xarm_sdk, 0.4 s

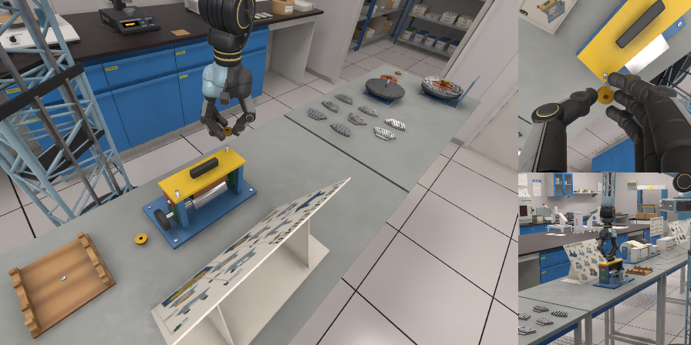R 541 -28 222, 1 0 -100, -99 -17 -1, 24, tips 0 -23 176, 30 13 176, 0 24 179, -30 14 176. Camera 700 -562 626, -8 70 -71, 97 20 9
arm.set_servo_cartesian([540.7, -28.0, 221.7, -179.6, 0.2, -80.1])
arm.set_gripper_position(133)
arm.move_thumb(0.0, -22.9, 176.2)
arm.move_index(30.3, 12.8, 176.0)
arm.move_middle(0.0, 24.3, 179.2)
arm.move_ring(-30.3, 13.6, 176.3)

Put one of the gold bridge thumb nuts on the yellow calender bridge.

arm.set_servo_cartesian([539.2, -33.3, 207.8, -179.9, -0.4, -80.0])
arm.set_gripper_position(47)
arm.move_thumb(0.0, -16.4, 174.2)
arm.move_index(30.3, 13.4, 176.5)
arm.move_middle(0.0, 11.3, 175.2)
arm.move_ring(-30.3, 14.2, 176.2)
